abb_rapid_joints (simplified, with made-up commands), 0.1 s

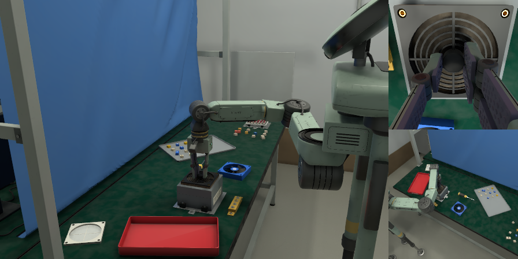R joints 79 100 -83 109 -79 93 -58, 652 -189 121, 0 -1 -100, 100 -2 0, 24. Torso joints 604. Base. Camera 240 1002 712, 32 -89 -31, -94 -34 -2
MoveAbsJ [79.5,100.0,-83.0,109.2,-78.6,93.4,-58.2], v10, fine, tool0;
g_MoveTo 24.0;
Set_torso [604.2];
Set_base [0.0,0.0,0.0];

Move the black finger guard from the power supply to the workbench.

MoveAbsJ [79.5,99.9,-83.0,109.1,-78.5,93.4,-58.4], v10, fine, tool0;
g_MoveTo 21.5;
Set_base [-0.1,0.0,0.0];
